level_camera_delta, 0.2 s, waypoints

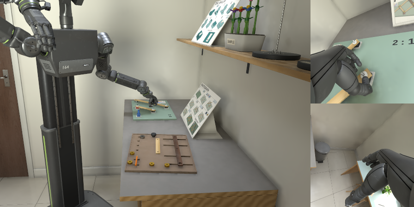R -357 75 818, 0 100 0, 75 0 -67, 81, tips 13 -10 103, 18 89 104, 3 90 105, -11 90 102, -24 88 86. L 5 593 1784, 10 99 -8, -63 0 -78, 16, tips 14 -19 90, 14 -60 91, 6 -37 62, -8 -35 54, -18 -33 48. Base. Camera 657, 1 30 95, 100 -3 0

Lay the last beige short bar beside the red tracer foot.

R500500500500500500500 L502493425501509502499t500501500i501500500m500500500r500501501l501501501 B500500500
